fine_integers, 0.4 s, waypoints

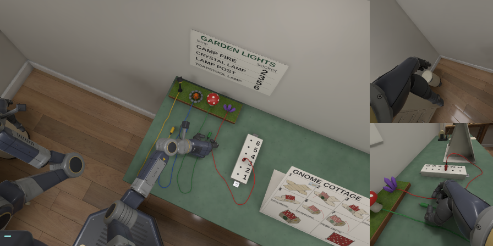R 652 -241 30, 66 -4 -75, -5 -100 0, 12, tips 17 28 106, 18 66 108, 6 43 74, -10 40 66, -21 39 59. L 367 418 265, 6 1 -100, -54 -84 -4, 96, tips 15 12 123, 21 -106 124, 4 -106 125, -13 -107 122, -28 -104 102. Base. Camera 276 -305 1287, 30 14 -94, 42 -91 0
65228,-24119,3042,29209,-772,10933,1211,1699,2759,10647,1758,6621,10763,640,4318,7434,-1013,4015,6597,-2123,3896,5943,36749,41803,26457,-29863,8760,-865,9600,1511,1201,12308,2106,-10566,12423,400,-10621,12530,-1251,-10690,12154,-2811,-10439,10221,0,0,0

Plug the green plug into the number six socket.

67026,-24077,128,30217,-551,7980,1043,1752,2904,10620,1687,6519,10735,641,4338,7497,-985,4012,6667,-2114,3898,6017,36784,41801,26437,-29855,8758,-869,9600,1511,1201,12308,2106,-10566,12423,400,-10621,12530,-1251,-10689,12154,-2811,-10439,10221,2,1,1
